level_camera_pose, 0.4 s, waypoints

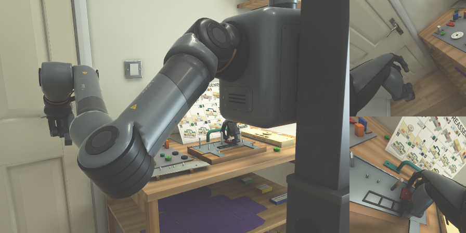R 227 323 1119, 1 100 0, -31 0 95, 21, tips 17 21 107, 26 72 109, 6 43 74, -13 40 66. L -320 204 757, 0 100 1, 48 1 -88, 19, tips 17 -22 107, 26 -71 109, 6 -44 75, -13 -41 67. Base. Camera 356, -1 18 98, 100 4 0
R557581530501600500469500595021t500500500i500500500m500500500r500500500 L420551439500600501548501412019t500500500i500500500m500500500r500500500 B500500500

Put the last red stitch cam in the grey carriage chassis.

R550566530500600500460500592015t500505499i500495499m500500499 L420551439501600501548501412019m500500501
